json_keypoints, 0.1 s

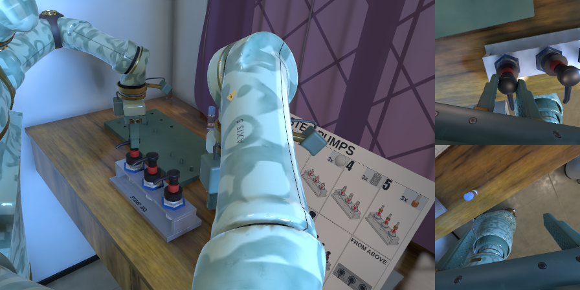R 441 -234 283, 0 0 -100, 0 -100 0, 110. L 414 271 145, 0 0 -100, -10 -100 0, 28. Base. Camera 259 -546 614, 37 78 -50, 92 -39 8
{"right": {"points": [441.2, -233.5, 403.4, 441.1, -168.5, 283.4, 441.0, -298.5, 283.4]}, "left": {"points": [413.4, 270.2, 265.5, 411.3, 246.7, 145.4, 415.9, 294.6, 145.6]}, "base": [0.0, 0.0, 0.000]}

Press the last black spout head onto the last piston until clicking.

{"right": {"points": [441.2, -233.5, 403.2, 441.1, -168.5, 283.2, 441.1, -298.5, 283.2]}, "left": {"points": [413.6, 270.2, 264.9, 413.0, 260.8, 144.8, 414.9, 280.8, 144.9]}, "base": [0.0, -0.2, 0.000]}
